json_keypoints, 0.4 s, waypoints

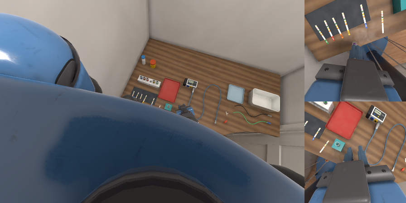R 347 -68 163, 57 21 -79, 63 -73 26, 20. L 245 208 87, 23 -11 -97, -43 -90 0, 0. Camera 77 23 897, 28 14 -95, 44 -90 0
{"right": {"points": [278.5, -92.8, 258.6, 334.6, -53.1, 158.2, 359.9, -82.2, 168.8]}, "left": {"points": [217.6, 220.6, 203.2, 241.1, 198.9, 87.2, 249.7, 217.0, 87.2]}}

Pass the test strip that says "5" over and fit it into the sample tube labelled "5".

{"right": {"points": [278.4, -93.0, 258.6, 334.5, -53.2, 158.2, 359.7, -82.3, 168.8]}, "left": {"points": [217.0, 221.1, 201.3, 235.4, 187.8, 85.2, 254.7, 229.6, 85.3]}}
